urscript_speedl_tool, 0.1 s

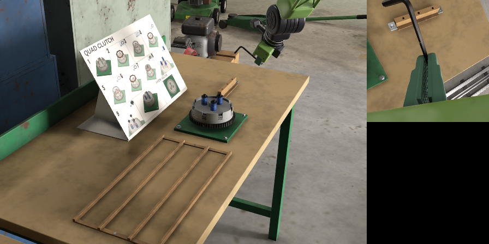R 250 607 1552, -19 79 58, 59 -38 71, 4. Base. Camera 765, 0 47 88, 100 -1 0

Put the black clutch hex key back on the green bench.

speedl(in_tool([-0.025, 0.082, 0.065, 0.14, -0.38, 0.96]), a=5)
rq_move(255)
set_base([0.000, 0.000, 0.00])
